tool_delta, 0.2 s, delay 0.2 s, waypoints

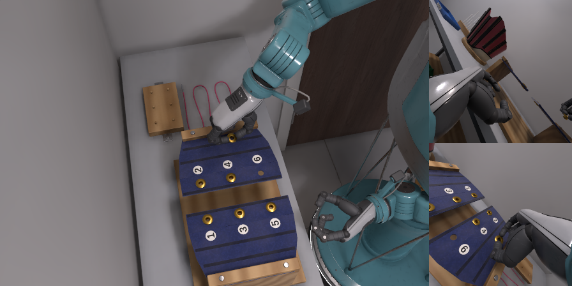R 13 755 470, 0 100 0, -93 -1 -36, 6, tips 18 31 107, 18 60 108, 7 44 64. L 181 852 347, -94 -10 31, 31 0 95, 15, tips 18 -26 107, 17 -68 107, 6 -43 75. Base. Camera 1674, -2 85 52, 100 3 0

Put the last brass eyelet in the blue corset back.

R547479503500500494494t500502498i500496499m500500500 L500500500500500500501t500500500i499501500m500500500 B500500500
